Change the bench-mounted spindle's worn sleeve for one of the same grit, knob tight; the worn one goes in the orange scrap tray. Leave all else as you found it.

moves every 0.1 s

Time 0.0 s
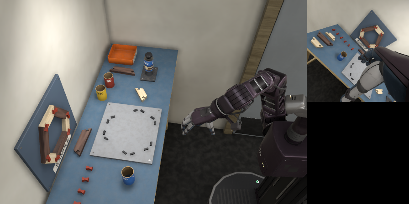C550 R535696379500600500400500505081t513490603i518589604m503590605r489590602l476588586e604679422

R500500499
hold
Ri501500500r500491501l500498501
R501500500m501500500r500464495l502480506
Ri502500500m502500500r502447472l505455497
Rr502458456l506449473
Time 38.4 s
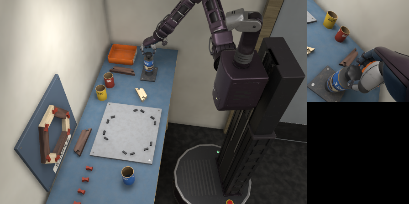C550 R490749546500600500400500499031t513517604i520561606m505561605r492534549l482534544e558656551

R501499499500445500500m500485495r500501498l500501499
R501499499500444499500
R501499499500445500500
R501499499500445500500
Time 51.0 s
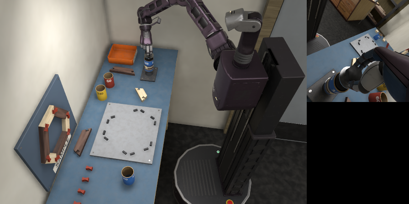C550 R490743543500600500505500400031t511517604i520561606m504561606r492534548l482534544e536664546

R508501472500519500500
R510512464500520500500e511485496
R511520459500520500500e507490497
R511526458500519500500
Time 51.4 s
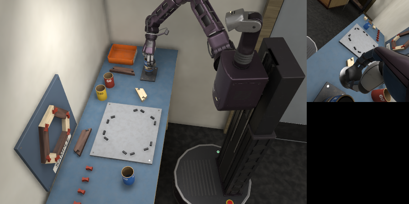C550 R494749528500600500476500403031t511517604i520561606m504561606r492534548l482534544e541657545

R510534462500519500500
R509540468500520500500
R506545477499520500500
R504548485499519501500
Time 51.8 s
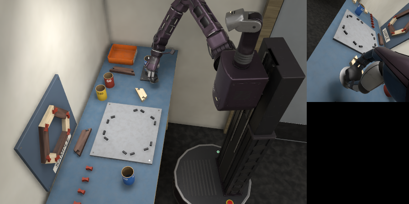C550 R497767516501600500449500414031t511517604i520561606m504561606r492534548l482534544e540665550

R502543492500519501500
R501535496500518501500
R501524498500511501500
R501514500
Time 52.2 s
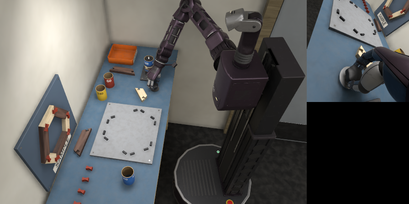C550 R498781515500600500433500426031t511517604i520561606m504561606r492534548l482534544e542683557

hold
R500502500500500500500
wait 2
Rt503523494i499488497m500488496r500501500l500501500
Rt501508499i500496499m500496499
R500500499t500499500i500501500m500501500r500499500l500499500
Rt500497500i500503500m500503500r500499500l500499500
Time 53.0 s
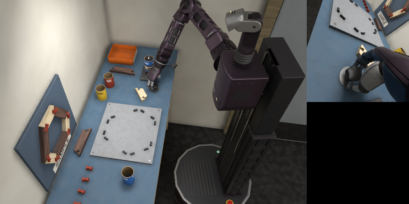C550 R498781515500600500433500426034t511515604i520562606m504562606r492534548l482534544e543684558

Rt500496500i499505500m500505500
Rt501485499i499516499m500516499r500500503l500500503
Rt501484500i500516500m500516500l501499503
Rt501489500m501511500r499501504l500501503
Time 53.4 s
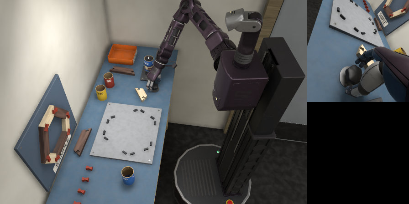C550 R498782515500600500433500426055t512506604i519573605m505573605r492533550l482533545e543684558

Ri500503500r500501503l500500503
Rr500500503l500500503
R500499499
R500491499500501500500t500501500r500500502
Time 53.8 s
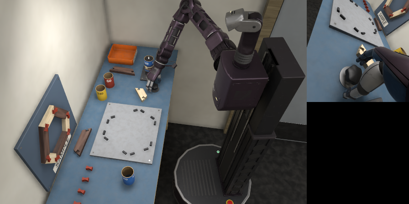C550 R498781515500600500433500426068t512498604i520579606m505580606r492534554l482533549e543684558

R500482500
R500471502500502500500
R499463507500504500500
R496460517500505500500
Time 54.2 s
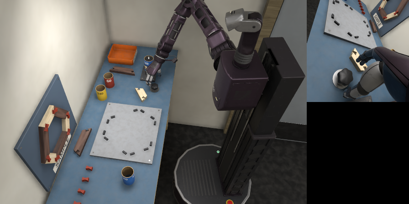C550 R498772516500600500431500428067t512499604i519579605m505580606r492534555l482533550e545673556

R493460527501505500500
R490466536501506500500
R489472541500506500500
R489479541500506499500
